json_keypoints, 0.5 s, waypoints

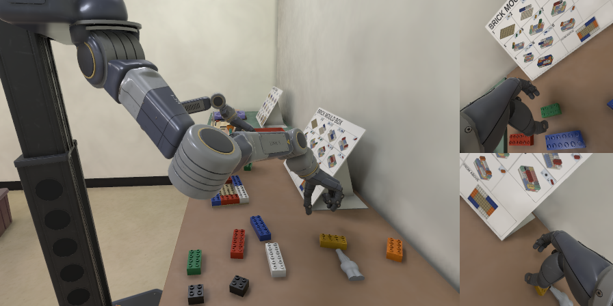R 567 -284 65, 0 -1 -100, 100 -8 0, 57, tips 15 11 125, 24 83 126, 7 83 126, -10 41 66, -22 39 60. L 563 220 107, 0 0 -100, -95 32 0, 58, tips 15 -10 124, 23 -83 125, 6 -83 125, -10 -40 66, -21 -39 59. Base. Camera 97 -820 465, 33 89 -32, 93 -36 -3
{"right": {"points": [566.7, -283.4, 185.0, 528.7, -281.0, 64.8, 605.7, -287.5, 65.2], "thumb": [14.7, 10.8, 124.7], "index": [23.6, 83.0, 126.0], "middle": [6.7, 83.2, 125.5], "ring": [-9.6, 40.6, 66.4], "little": [-21.6, 38.8, 59.8]}, "left": {"points": [562.7, 219.3, 227.2, 525.8, 232.3, 107.2, 599.8, 207.0, 107.2], "thumb": [14.9, -9.8, 124.1], "index": [23.3, -83.0, 125.4], "middle": [6.2, -83.0, 124.8], "ring": [-10.1, -40.1, 65.8], "little": [-21.3, -39.5, 59.1]}, "base": [0.0, 0.0, 0.000]}

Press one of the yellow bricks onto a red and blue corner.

{"right": {"points": [554.2, -328.5, 177.2, 520.9, -349.0, 57.2, 588.7, -309.9, 57.2], "thumb": [14.8, 10.2, 124.7], "index": [23.6, 82.8, 125.9], "ring": [-9.6, 40.6, 66.6], "little": [-21.4, 38.8, 59.8]}, "left": {"points": [562.6, 219.3, 227.3, 525.9, 232.3, 107.3, 599.6, 207.1, 107.3], "thumb": [15.0, -9.9, 124.1], "index": [23.2, -82.8, 125.3], "ring": [-10.1, -40.0, 65.8], "little": [-21.6, -39.7, 58.3]}, "base": [0.0, 0.1, 0.000]}
